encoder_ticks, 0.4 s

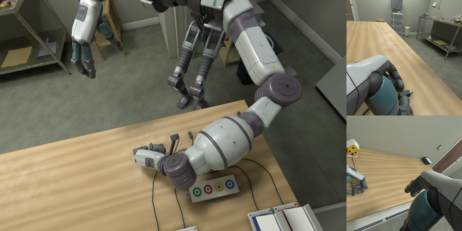R joints 144 30 -79 113 78 -98 81, 659 26 1173, 0 0 -100, 100 0 0, 119, tips 21 -14 152, 30 130 154, 6 130 155. L joints 104 52 -71 78 124 -69 -22, 775 232 858, -44 -39 -81, -65 76 -1, 9, tips 27 -38 132, 27 -79 135, 8 -55 93. Torso joints 327. Base. Camera 878 494 1540, -37 -34 -87, -55 83 -9
3691,2392,1148,3335,2933,936,2966,119,21,-14,152,30,130,154,6,130,155,3227,2640,1237,2941,3463,1259,1800,9,27,-38,132,27,-79,135,8,-55,93,327,0,0,2048

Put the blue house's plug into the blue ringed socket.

3691,2391,1147,3331,2933,937,2964,119,21,-14,152,30,130,154,6,130,155,3219,2638,1235,2938,3464,1263,1794,4,24,-40,134,27,-73,136,8,-55,93,327,0,0,2048
